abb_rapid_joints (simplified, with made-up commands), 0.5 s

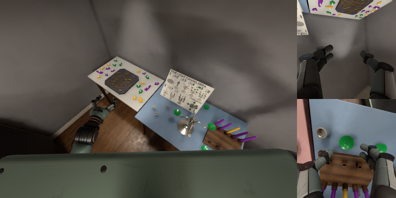R joints -48 54 77 70 -36 -84, 114 -574 840, 1 2 -100, 41 91 2, 67, tips 0 -43 145, 12 42 147, -12 42 147. L joints -36 12 136 0 -24 -90, 450 242 1177, 96 -8 -25, 13 98 17, 68, tips 0 43 146, 12 -41 147, -12 -42 147. Torso joints 935. Base. Camera 120 -3 1683, 54 -1 -84, -2 -100 0
T_ROB_R: MoveAbsJ [-47.9,54.3,77.5,69.7,-35.7,-84.4], v10, fine, tool0;
T_ROB_R: g_MoveTo 67.1;
T_ROB_R: Set_thumb [0.0,-42.6,145.1];
T_ROB_R: Set_index [11.5,41.7,146.8];
T_ROB_R: Set_middle [-11.5,41.5,146.7];
T_ROB_L: MoveAbsJ [-35.8,12.4,136.1,0.1,-24.5,-90.1], v10, fine, tool0;
T_ROB_L: g_MoveTo 67.6;
T_ROB_L: Set_thumb [0.0,43.2,145.6];
T_ROB_L: Set_index [11.5,-41.1,146.8];
T_ROB_L: Set_middle [-11.5,-41.8,147.0];
Set_torso [935.0];
Set_base [0.0,0.0,0.0];

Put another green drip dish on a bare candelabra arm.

T_ROB_R: MoveAbsJ [-36.4,44.8,65.1,66.4,-38.7,-95.1], v100, fine, tool0;
T_ROB_R: g_MoveTo 67.5;
T_ROB_R: Set_thumb [0.0,-42.8,145.1];
T_ROB_R: Set_index [11.5,42.0,146.8];
T_ROB_R: Set_middle [-11.5,41.9,146.7];
T_ROB_L: g_MoveTo 67.8;
T_ROB_L: Set_thumb [0.0,43.5,145.5];
T_ROB_L: Set_index [11.5,-41.4,146.9];
T_ROB_L: Set_middle [-11.5,-42.1,147.0];
Set_base [0.1,0.1,0.0];
